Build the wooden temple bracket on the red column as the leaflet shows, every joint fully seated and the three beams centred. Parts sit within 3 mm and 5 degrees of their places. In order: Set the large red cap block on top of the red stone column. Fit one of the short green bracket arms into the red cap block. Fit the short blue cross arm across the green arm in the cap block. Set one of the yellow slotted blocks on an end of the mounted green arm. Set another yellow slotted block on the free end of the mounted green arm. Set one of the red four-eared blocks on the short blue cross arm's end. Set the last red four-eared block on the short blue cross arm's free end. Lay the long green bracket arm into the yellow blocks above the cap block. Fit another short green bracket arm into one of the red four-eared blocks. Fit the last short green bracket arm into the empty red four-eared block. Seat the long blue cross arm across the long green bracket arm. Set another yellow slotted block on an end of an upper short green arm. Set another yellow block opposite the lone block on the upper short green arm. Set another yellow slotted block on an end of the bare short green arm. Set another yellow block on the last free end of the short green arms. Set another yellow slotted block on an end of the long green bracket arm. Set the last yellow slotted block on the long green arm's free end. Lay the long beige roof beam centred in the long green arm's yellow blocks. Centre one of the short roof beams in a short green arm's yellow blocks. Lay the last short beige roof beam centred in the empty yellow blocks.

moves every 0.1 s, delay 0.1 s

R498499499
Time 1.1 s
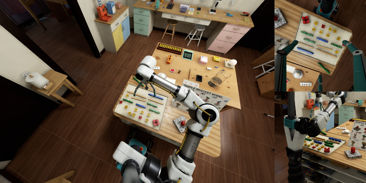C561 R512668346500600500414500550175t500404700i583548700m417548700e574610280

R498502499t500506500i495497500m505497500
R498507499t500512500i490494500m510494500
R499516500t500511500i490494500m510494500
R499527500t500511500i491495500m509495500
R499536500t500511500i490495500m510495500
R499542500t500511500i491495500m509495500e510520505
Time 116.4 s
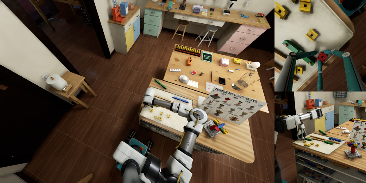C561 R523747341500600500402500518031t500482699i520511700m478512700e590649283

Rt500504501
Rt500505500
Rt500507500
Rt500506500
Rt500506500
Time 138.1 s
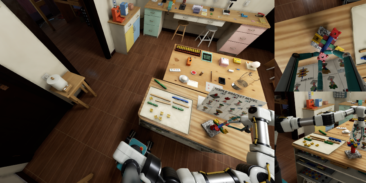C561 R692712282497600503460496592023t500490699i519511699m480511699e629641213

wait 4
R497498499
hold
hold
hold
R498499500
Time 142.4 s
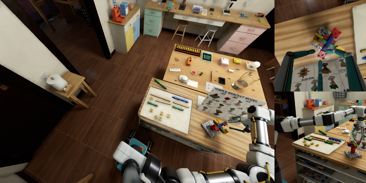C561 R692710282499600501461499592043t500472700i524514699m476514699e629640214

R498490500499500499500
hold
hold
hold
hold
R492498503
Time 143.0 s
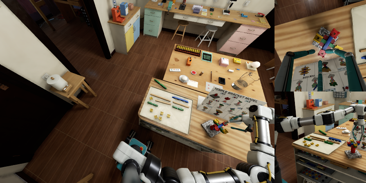C561 R693707282500600500461500592043t500472700i524514699m476514699e629639214

R484497507
R469495516e500496498
R456494524e499494496
R444493531
R438492535
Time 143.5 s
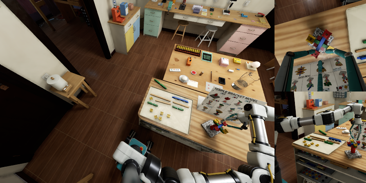C561 R682706289500600500461500592043t500472700i524514699m476514699e628638212

R435492537
R434491537e498494512
R435491536e497493515
R439491534e496491517
R450493528
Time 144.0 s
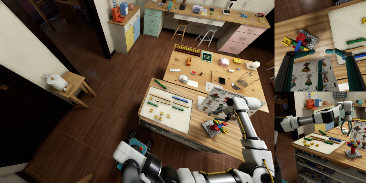C561 R658704303500600500461500592043t500472700i524514699m476514699e628635215

R464495521
R478496512
R488497505
hold
R497499500
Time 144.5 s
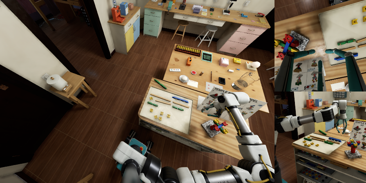C561 R649702308500600500461500592043t500472700i524514699m476514699e627633218

hold
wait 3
B501504503
B504516510
B507532520
B510546528
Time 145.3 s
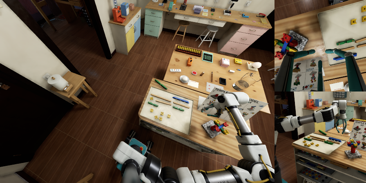C561 R647703310499600501461499592043t500472700i524514699m476514699e622633224

B511553532
B510550530
B508538524
R504500494500500500500 B505521515
hold
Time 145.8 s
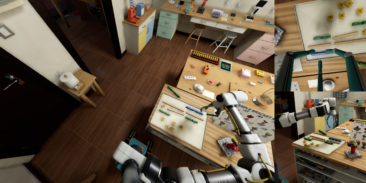C561 R649701308501600499460501592043t500472700i524514699m476514699e629633217

hold
hold
R501500499
hold
hold
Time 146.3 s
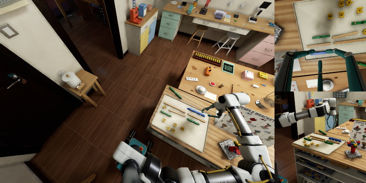C561 R650703308499600500461500592043t500472700i524514699m476514699e626634218

hold
hold
hold
hold
R499498499 B500500500
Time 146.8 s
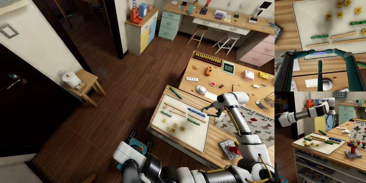C561 R649702308500600500460500592043t500472700i524514699m476514699e627633218

hold
R498497500e501506502
Re501509501
R498497499e503514501
Re503516501
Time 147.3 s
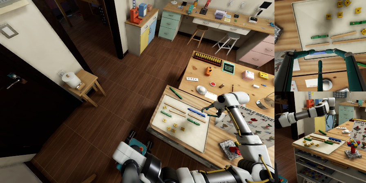C561 R648701307500600500461500592043t500472700i524514699m476514699e627633218

Re504520502
Re505522503
R499498500e505522504
R499498500e505521504
R498499499e504517504
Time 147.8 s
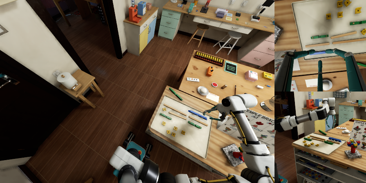C561 R642690297500600500461500592043t500472700i524514699m476514699e622630207

Re504515504
R498500500
hold
hold
hold
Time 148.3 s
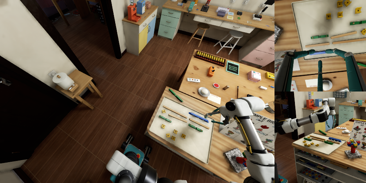C561 R639684291500600500461500592043t500472700i524514699m476514699e620628202

hold
R497501504500502500500t500503499i499499500m502499500
R494503510500505500500t500504499i497498499m503498499
R488508520500511500500t500506498i493496498m507496498
R483513531500516500500t500499500i500501500m500501500
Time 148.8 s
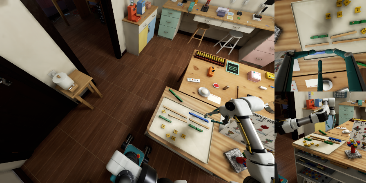C561 R638685292500600500462500593039t500475699i523513699m477513699e620628203

R479517539500521500500t500502500i497498500m504498500
R477519544500523499500t500499501i502501501m498501501
R476519546500525499500t500502500i497498500m504498500e489499544
R475520547500525499500t500499501i501501501m498501501
R475519547501526500500i501501501
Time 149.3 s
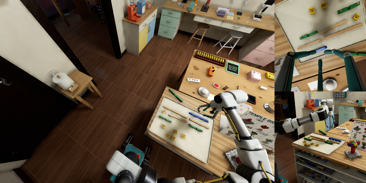C561 R631692308500600499490501600032t500477699i519511699m482511699e616628219

R474520547501526500500
R475520548501526500500
R475520548500525500500
R475520548500525499500e477508548
R474520548500525499500e474509549
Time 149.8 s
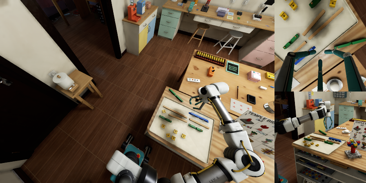C561 R622700326500600499524501597035t500476700i521512700m479512700e610630237

R475520547501525499500e473510548
R475519548501526500500e469513548
R475519547501526500500e465515550
R474520547501526500500
R474520547501525499500
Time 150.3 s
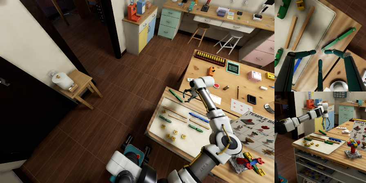C561 R613708344499600499555501583035t500476700i521512700m479512700e598633255

R475521546501525499500
R477521542500522499500
R480521536500520499500
R485519525500514499500
R490515515501509499500
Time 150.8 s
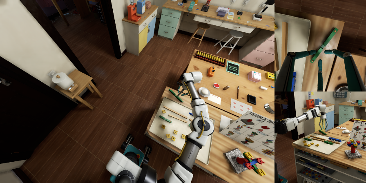C561 R605716361500600499578501563035t500476700i521512700m479512700e579642273

R494509506
hold
hold
hold
R498499497500500500500
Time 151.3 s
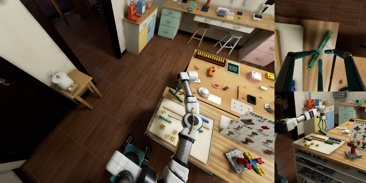C561 R604720364500600500581500559035t500476700i521512700m479512700e577644275

hold
hold
hold
R498502497
R498506496
R498514496
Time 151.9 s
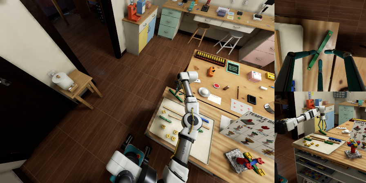C561 R604720364500600500581500559035t500476700i521512700m479512700e576645275

R499521495
R499524496
R498523496
R497517497
R498510497
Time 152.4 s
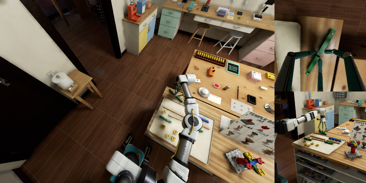C561 R604729363500600500581500559035t500476700i521512700m479512700e579649274

R498505498
hold
hold
Rt500504500i497498500m503498500
Rt500506500i496497500m505497500
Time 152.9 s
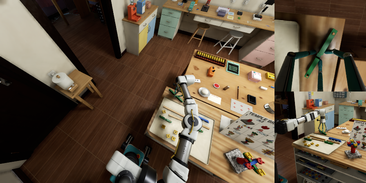C561 R604730363500600500581500559035t500476700i520512700m479512700e579650274

Rt500506500i496497500
Rt500506500i495497500m505497500
Rt500506500i495498500m505497500
Rt500500499i499500500m505497500
Rt500503499i498498499m502498499
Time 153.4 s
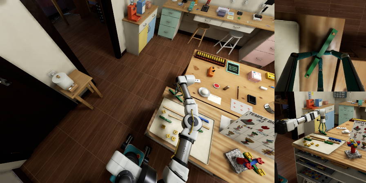C561 R604730363500600500581500559021t500483700i514509700m486509700e579650274

Rt500508497i494494497m505495497
Rt500513497i489492496m509493496
Rt500513496i489492496m510492496
Ri493492497m507491497
Ri494492497m507492496
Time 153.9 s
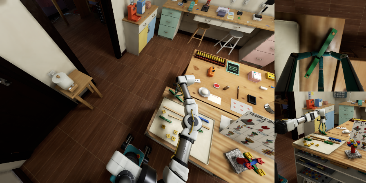C561 R604730363500600500581500559013t500484700i507508698m492508698e579650274

Ri495492497m506492497
hold
Rm504492497
Ri494493497m506493497
hold
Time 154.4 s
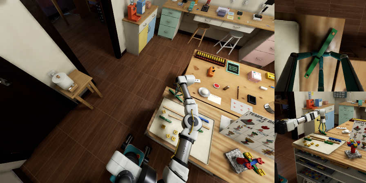C561 R604730363500600500581500559012t500484700i506508698m494508697e579650274

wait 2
R498499496
Re499499500
hold
R498498496
hold
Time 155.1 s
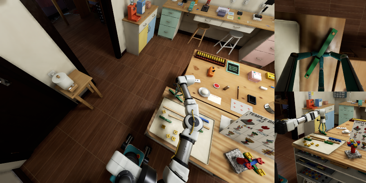C561 R604730363500600500581500559011t500484700i506508697m494508697e580649273

hold
Ri495492497m504492497
hold
R498497498
R498494498
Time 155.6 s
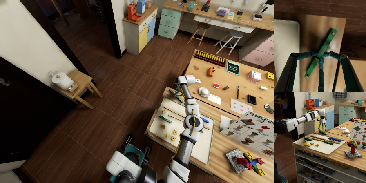C561 R604730362500600500581500559011t500484700i506508697m494508697e580648273

R498486498
R498475498
R498469498
R498469498
R498477498
